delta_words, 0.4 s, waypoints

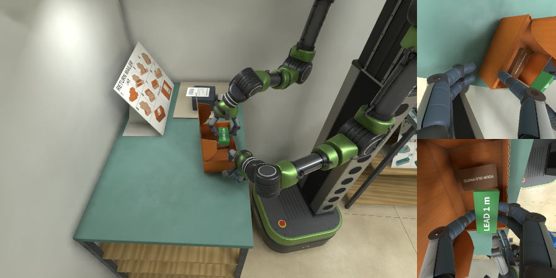R 49 663 658, -4 100 -7, 100 4 7, 35, tips 0 -26 145, 12 27 146, -12 25 146. L 83 723 536, -21 85 49, -38 -53 76, 40, tips 0 29 146, 12 -28 147, -12 -28 147. Base. Camera 1646, -1 73 69, 100 2 0

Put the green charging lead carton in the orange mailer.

R left 19 down 27 near 32 tipaway 4 ccw 9 tipright 2 close 15t500509497i500491498m500494498 L right 2 down 7 tipnear 1 tipright 1 close 15t500490499i500501499m500500500 B500500500
